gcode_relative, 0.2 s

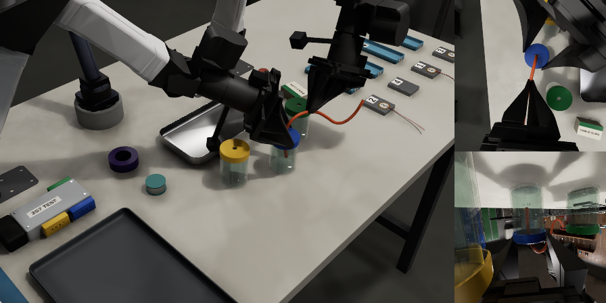R 386 161 78, 70 60 -38, -68 73 -11, 54. L 394 217 121, 13 -44 -89, -94 23 -25, 4. Camera 828 -450 669, -53 55 -65, 71 71 1

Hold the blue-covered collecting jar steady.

T1 G91 G1 X0.0 Y0.0 Z0.0 A0.0 B0.0 C0.0 S50.9
T2 G91 G1 X0.7 Y-5.6 Z1.9 A4.4 B-1.6 C-0.2 S0.0
